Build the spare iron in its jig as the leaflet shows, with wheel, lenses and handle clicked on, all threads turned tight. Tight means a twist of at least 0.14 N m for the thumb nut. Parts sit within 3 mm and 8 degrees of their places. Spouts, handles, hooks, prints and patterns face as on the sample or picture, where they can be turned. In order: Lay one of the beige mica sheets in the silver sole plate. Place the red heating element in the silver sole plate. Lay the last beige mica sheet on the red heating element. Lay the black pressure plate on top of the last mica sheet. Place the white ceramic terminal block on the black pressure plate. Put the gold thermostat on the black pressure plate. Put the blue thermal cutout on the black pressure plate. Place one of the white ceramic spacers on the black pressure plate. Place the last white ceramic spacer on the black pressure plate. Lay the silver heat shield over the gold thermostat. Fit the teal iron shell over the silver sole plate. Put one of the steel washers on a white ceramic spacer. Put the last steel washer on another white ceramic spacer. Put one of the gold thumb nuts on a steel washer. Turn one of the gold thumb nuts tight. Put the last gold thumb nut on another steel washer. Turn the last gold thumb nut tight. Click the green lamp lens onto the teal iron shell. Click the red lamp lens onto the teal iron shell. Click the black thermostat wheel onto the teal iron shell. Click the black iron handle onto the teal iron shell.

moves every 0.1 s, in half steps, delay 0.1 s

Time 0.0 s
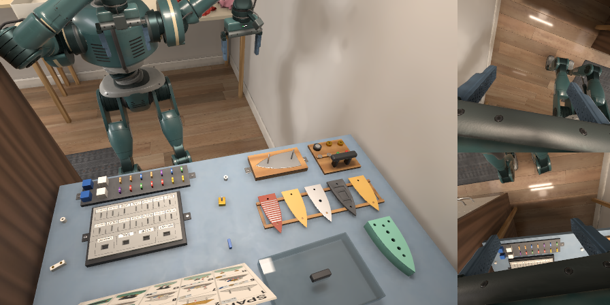C548 R421603451500600499594500533110e364582416 L511621476500600500406500466110e510576551

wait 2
L503502501498498501500
L507506501497496503500
L513510501498492505500
L518514501496490506500
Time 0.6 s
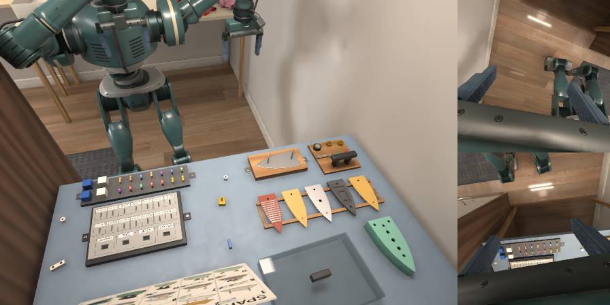C548 R421603451500600499594500533110e364582416 L513622476498600499407498463110e511578551

L521520502494488507500
L522526501493486510500e510536513
L523532498492486510500e513544509
L524536496492486512500e514548507
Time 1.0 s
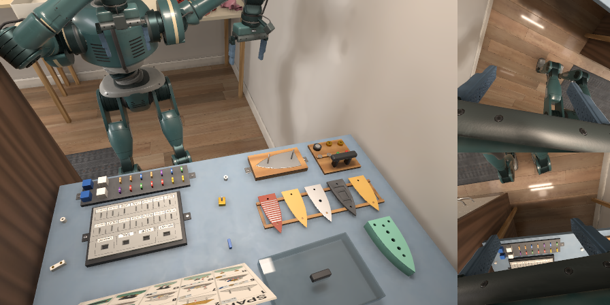C548 R421603451500600499594500533110e364582416 L517628476491599493412489454110e513586554

L523542492495486513500e515550500
L519548485495486513500e516550493
L517552479495486513500e517556490
L510554474497488512500e518554481
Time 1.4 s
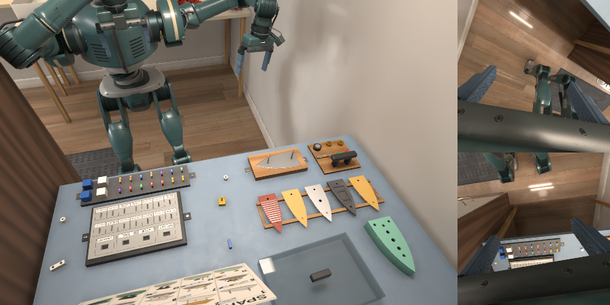C548 R421603451500600499594500533110e364582416 L522638473482598487419478446110e517597553

L505556467499492512500e520554471
L500556461500494511500e519548465
L497554453501496508500e516540458
L491554451502498505500e516536453
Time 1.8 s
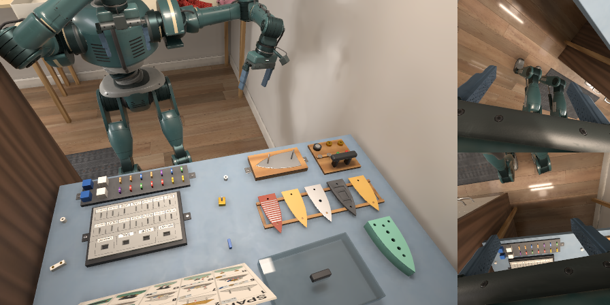C548 R421603451500600499594500533110e364582416 L522651465475596486424471442110e521608545

Re500502500 L490548449503500503500e515528450
L490540448504502498500e514518443
L488534444506502495500e512510440
Re500500500 L490532449507502492500e509500441
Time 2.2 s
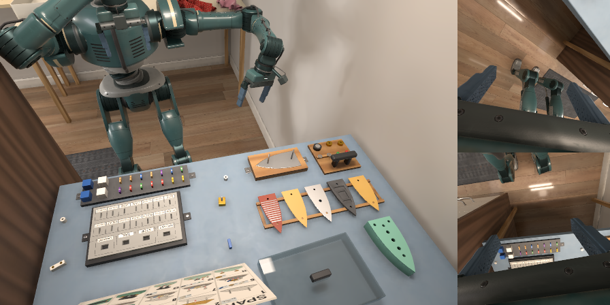C548 R421603451500600499594500533110e364582416 L519660453475596490423474441110e523613533

L495524454506504489500e507494447
L499516459505504487500e504490450
Re500500500 L501512462507502486500e501484453
Re500502500 L505508467506502484500e498480457
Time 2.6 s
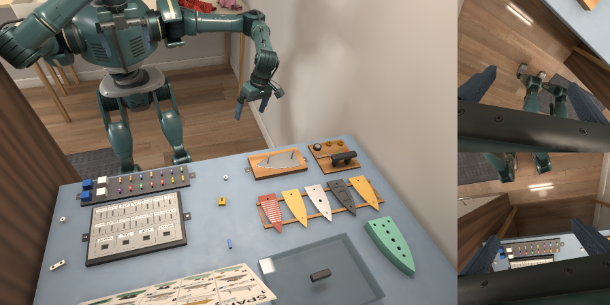C548 R421603451500600499594500533110e364582416 L519665443486599496419486442110e524610521

L509502472504502485500e497480464
L512498477502502486500e497478469
L511496482503502488500e497480473
L510496484503500488500e496484477
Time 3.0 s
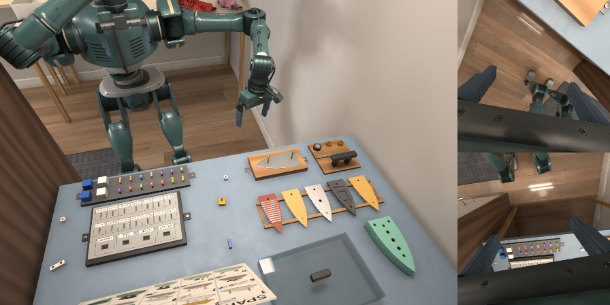C548 R421603451500600499594500533110e364582416 L522664438495600499418495443110e523606514

L508496490502500490500e497486484
L506496493e498488490
L503498497499500498500e499496494
hold
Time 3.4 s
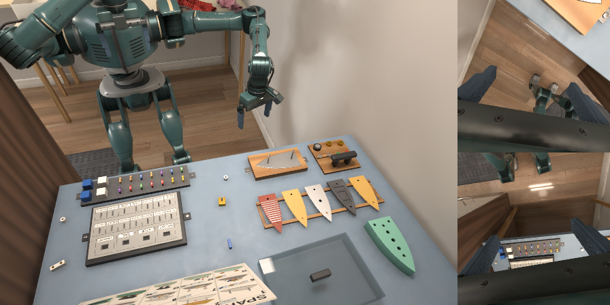C548 R421603451500600499594500533110e364582416 L523663436500600500418500443110e523604511

hold
hold
hold
B501502498
B504506495
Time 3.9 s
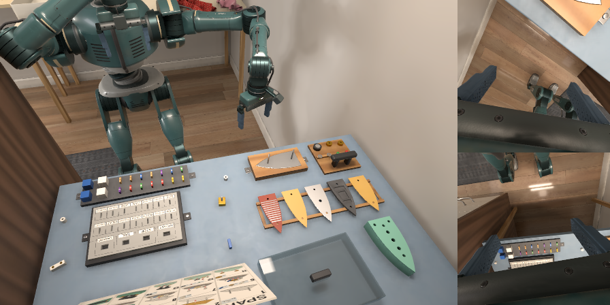C548 R421603451500600499594500533110e364582416 L523663436500600500418500443110e523604511

B507510491
B510515488
B513519484
B515523480
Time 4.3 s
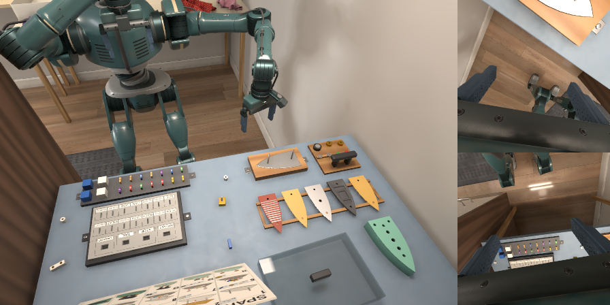C548 R426603448500600499596500530110e367582415 L527663429500600500416500446110e530604504

B517527477
B520530475
B522532472
B523533471
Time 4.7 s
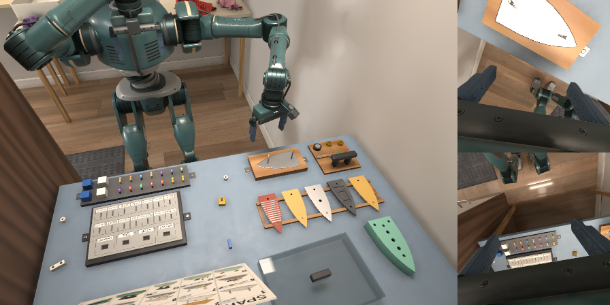C548 R436603441500600499598500522110e375582413 L535663415500600500412500453110e544604489

B524534470
B524535469
B524536469
B524535469
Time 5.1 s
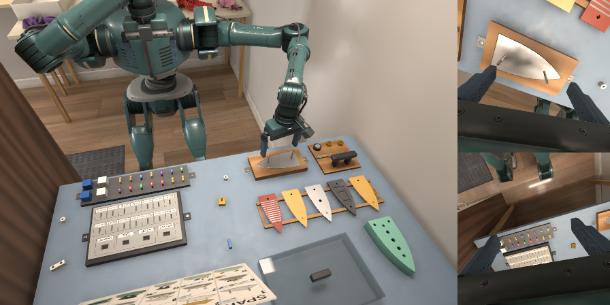C548 R447603432500600499599500513110e383582409 L543663396500600500408500462110e559604469

B523534470
B522532472
B520530474
B518528476
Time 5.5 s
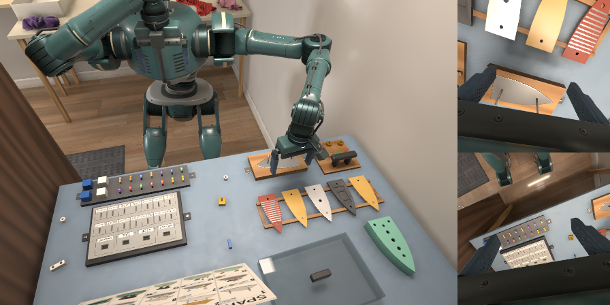C548 R457603421500600499600500503110e391582406 L550664376500600500404500471110e571604450

B516525479
B514521482
B511516486
B508512489
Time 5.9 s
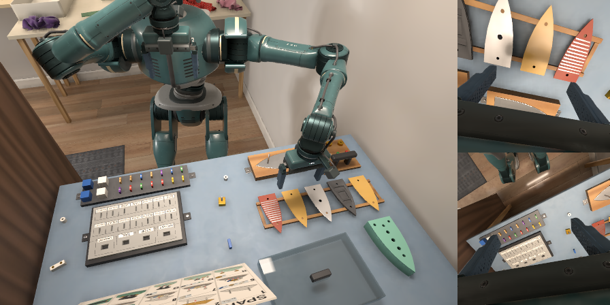C548 R463603415500600499600500498110e396582403 L553664365500600500403500476110e579604436

B505508493
hold
hold
hold
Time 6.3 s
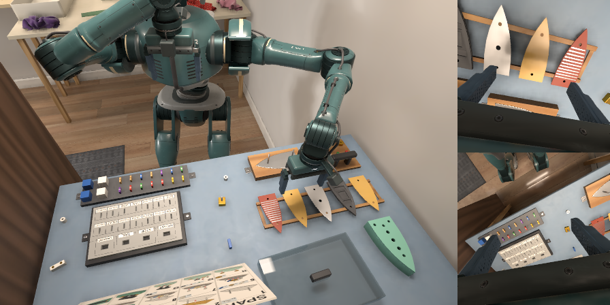C548 R463603414500600499600500497110e397582402 L553663364500600500403500477110e580604433

hold
hold
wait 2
L500500500500500500494
hold
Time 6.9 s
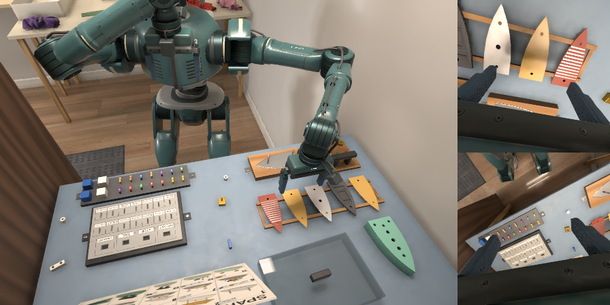C548 R463603414500600499600500497110e397582402 L553663364500600500403500477110e580604434

L500500500500500500494
L500500500500500500494
hold
L500500500500500500494
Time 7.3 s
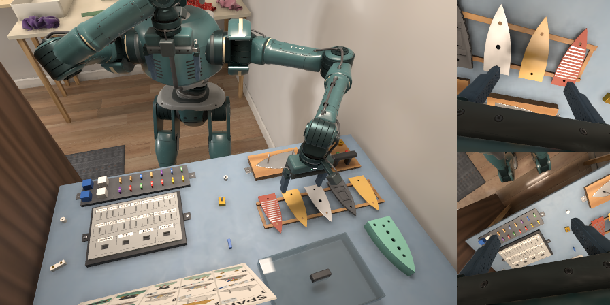C548 R463603414500600499600500497110e397582402 L553663364500600500403500477098e580604434

hold
L500500500500500500494
hold
L500500500500500500494
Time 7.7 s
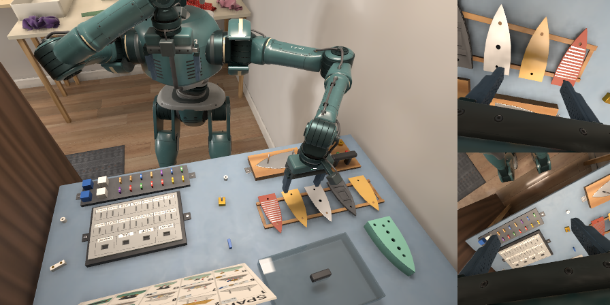C548 R463603414500600499600500497110e397582402 L553663364500600500403500477086e580604434

hold
L500500500500500500494
hold
L500500500500500500494
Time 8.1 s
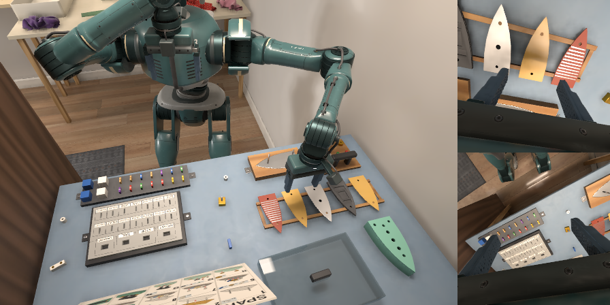C548 R463603414500600499600500497110e397582402 L553663364500600500403500477074e580604434

hold
L500500500500500500497
L500508500
L499522498
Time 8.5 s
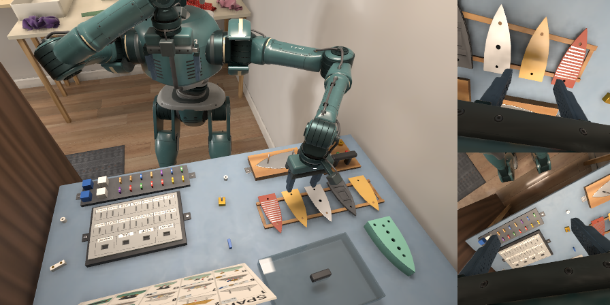C548 R463603414500600499600500497110e397582402 L553664363500600500403500477065e580604433

L499540498
L498560496500502500500
L499566498
L497560499
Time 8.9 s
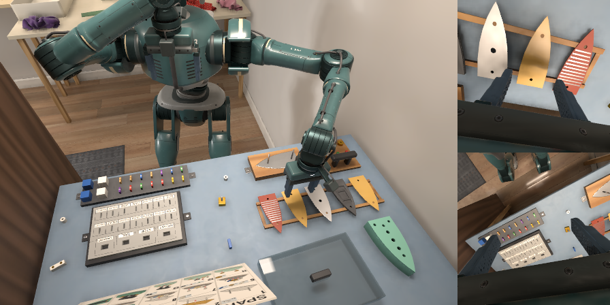C548 R463603414500600499600500497110e397582402 L553674363500600500403500478065e579607432

L497546499
L500530500
L500516500
L500506500
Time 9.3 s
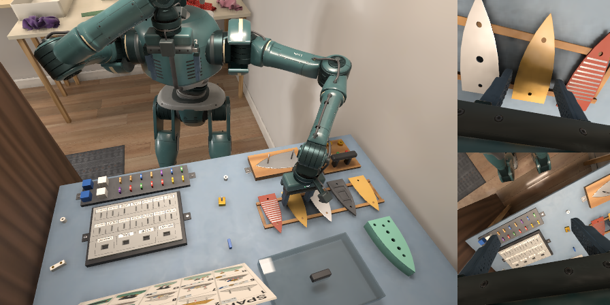C548 R463603414500600499600500497110e397582402 L552683363500600500402500478065e579610431

hold
L500500500500500500494
L500500500
L500500500500500500494
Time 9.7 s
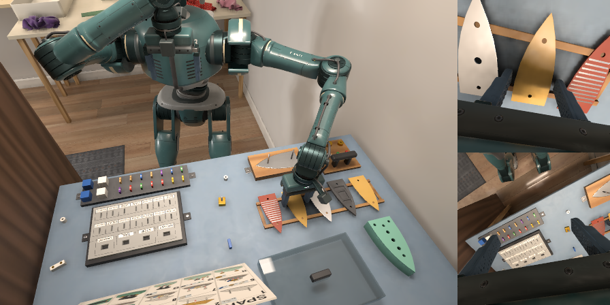C548 R463603414500600499600500497110e397582402 L552683363500600500402500478059e579610431

L500500500500500500494
L500500500500500500494
hold
L500500500500500500494
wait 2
L500484500500506500500
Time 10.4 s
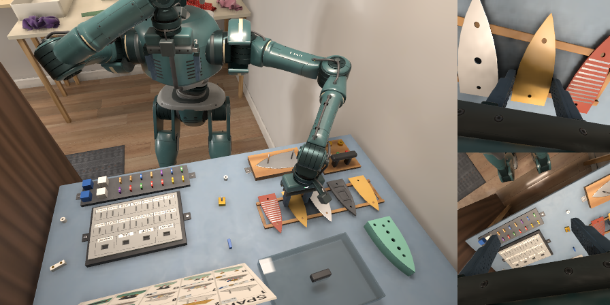C548 R463603414500600499600500497110e397582402 L552683363500600500402500478055e579610431

L501468502500512500500
L502460504500522500500
L500456504500532500500e503482507
L500456509500536500500e504478509
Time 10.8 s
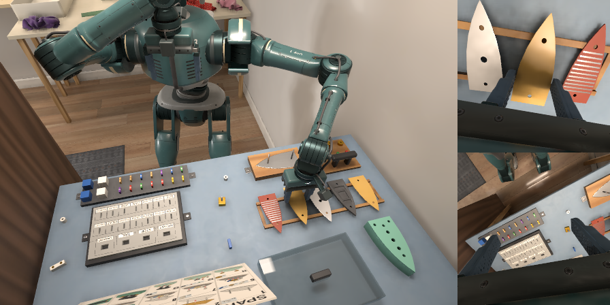C548 R463603414500600499600500497110e397582402 L552677363500600500400500491055e580607432

L499456513499538498500e507484515
L498458521499538498500
L498462525500538500500
L496466530500538500500
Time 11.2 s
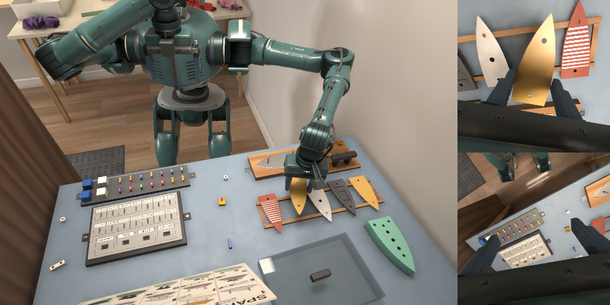C548 R463603414500600499600500497110e397583402 L552667367500600499402500520055e582605437

L496472535502536499500
L498478538502536499500
L497484541500538500500
L496490544500538500500
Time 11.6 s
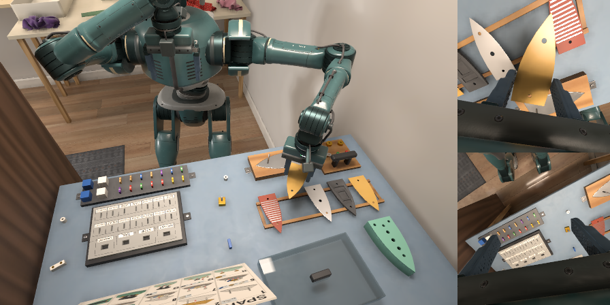C548 R463603414500600499600500497110e397583402 L551661375500600500412500547055e585605443

L496494546500536500500
L496498546500536500500
L495500546500536500500
L495500546500536500500
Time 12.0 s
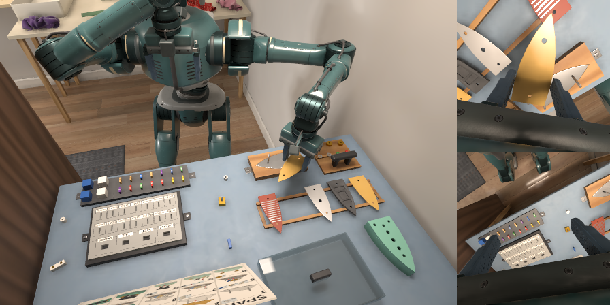C548 R463603414500600499600500497110e397583402 L550660386500600499431501573055e587607452

L496500546500538500500
L496500546500538500500
L496500546502536499500
L496504544502536499500
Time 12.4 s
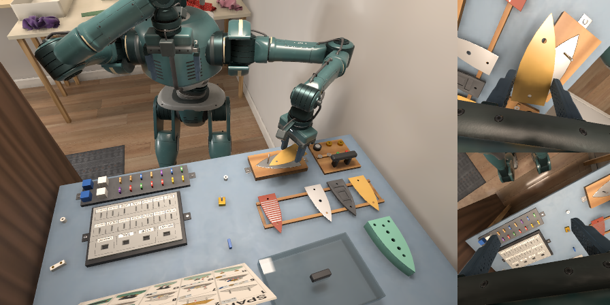C548 R463603414500600499600500497110e397583402 L549660397500600499455501589055e589609460

L495508542500534500500
L497510532500528500500
L498512521501520502500
L500508509503510501500
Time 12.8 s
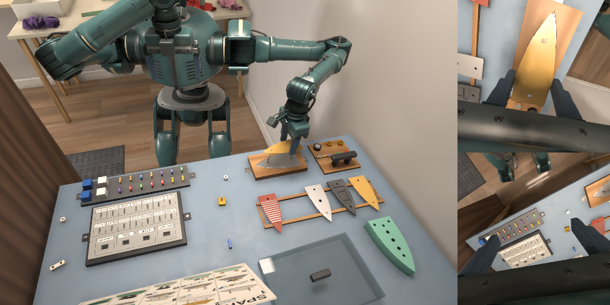C548 R463603414500600499600500497110e397583402 L548662404500600500475500597055e590611466

hold
L499500498500500500500
hold
L500502500
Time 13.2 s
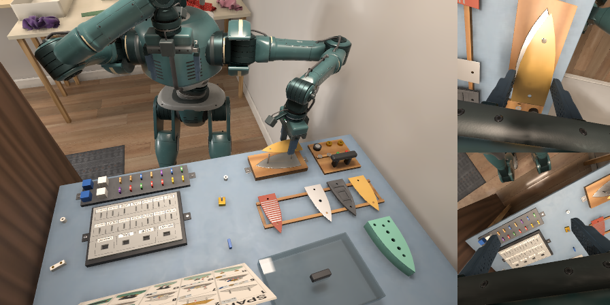C548 R463603414500600499600500497110e397583402 L548662404500600500477500597055e590611466

L500514500499502498500
L499524498
L499526498500502500500
L500522500
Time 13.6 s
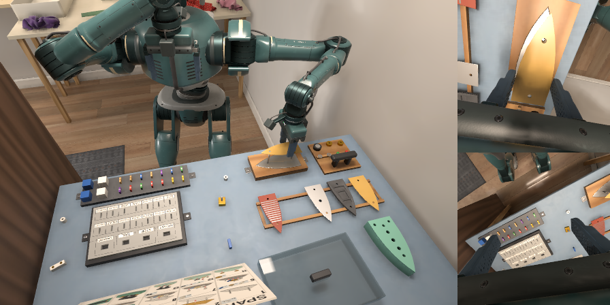C548 R463603414500600499600500497110e397583402 L548667404501600500478500598055e590611466

L500518500
L500514500
L500508500
hold
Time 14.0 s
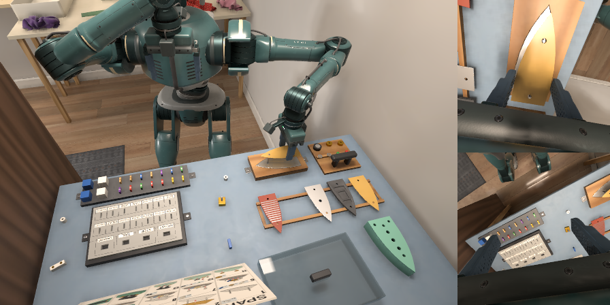C548 R463603414500600499600500497110e397583402 L548670404500600500478500598055e590611466

hold
L500514500
L500532500
L500540500
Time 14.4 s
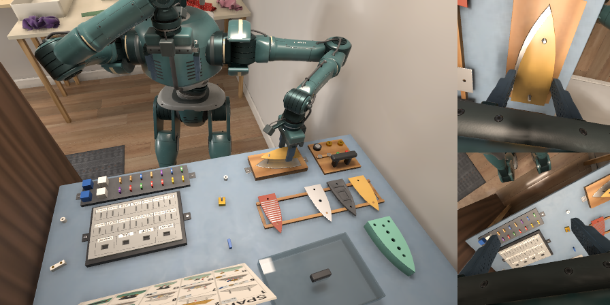C548 R463603414500600499600500497110e397583402 L548673404500600500478500598055e590612466

L500538500
L500530500
L499518498498500501510
L500508500
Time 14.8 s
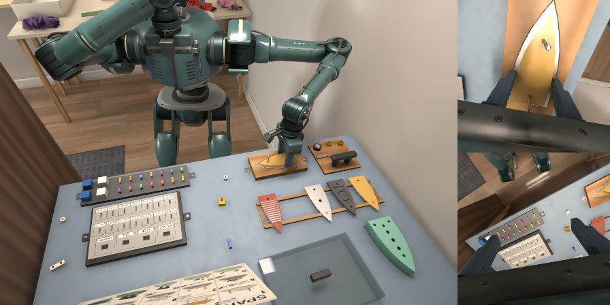C548 R463603414500600499600500497110e397583402 L548680404500600499478501598065e590612465

hold
hold
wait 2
L500476500
L500450500
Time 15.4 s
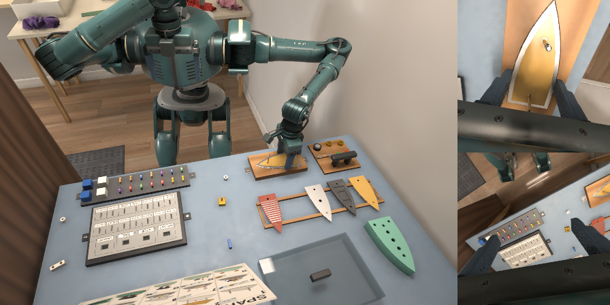C548 R463603414500600499600500497110e397583402 L548680404500600500478500598065e590612465

L499430498500494500500
L498426496502488499507
L493448484502478499500
L489474470500468500500
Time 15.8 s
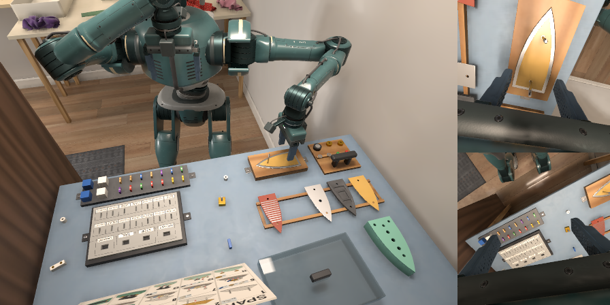C548 R463603414500600499600500497110e397583402 L548665403500600500472500596072e590611464

L487492462500462500500e495486459
L486502460500462500500e491484456
L486508460500462500500e489486457
L486510460500462500500e490492458
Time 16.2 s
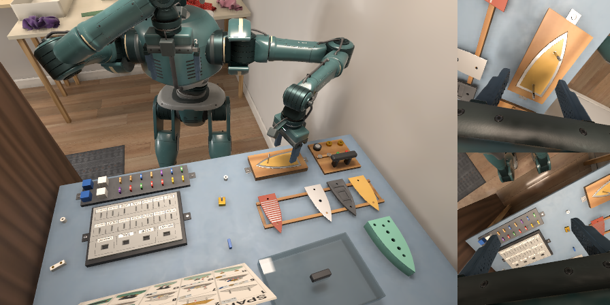C548 R463603414500600499600500497110e397582402 L545663395501600500446500584072e588608454

L487510462500462500500e488492459
L485510463500462500500e490494463
L485512463500462500500e487492462
L487512462500462500500
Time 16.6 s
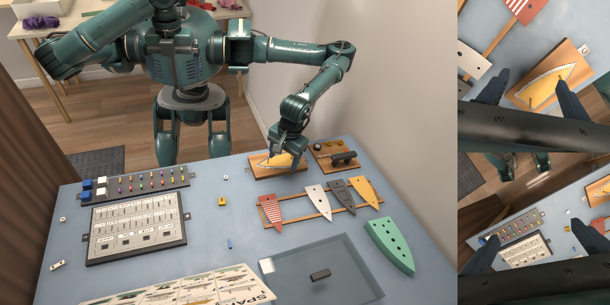C548 R463603414500600499600500497110e397582402 L541666385501600501421500562072e585606445

L486510460500464500500
L485512463500464500500
L485512463498462501500
L487510462498462501500
